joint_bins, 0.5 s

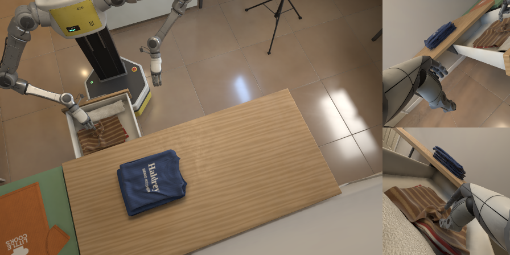R joints 22 50 -75 99 -39 -36 100, 541 -173 735, 35 12 -93, 86 34 37, 17, tips 15 28 134, 16 75 135, 7 47 80, -11 43 71. L joints 12 82 -74 130 -29 -41 100, 404 314 832, 17 -4 -98, -95 26 -17, 79, tips 11 -3 134, 25 -99 135, 7 -99 135, -11 -99 131. Torso joints 773. Base. Camera 1333 218 2459, -31 11 -94, 34 94 0

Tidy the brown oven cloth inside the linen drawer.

124 132 156 101 93 222 129 41 128 128 128 128 128 128 128 128 128 128 128 128 128 128 128 128 128 128 128 195 128 128 128 128 128 128 128 128 128 128 128 128 128 128 128 128
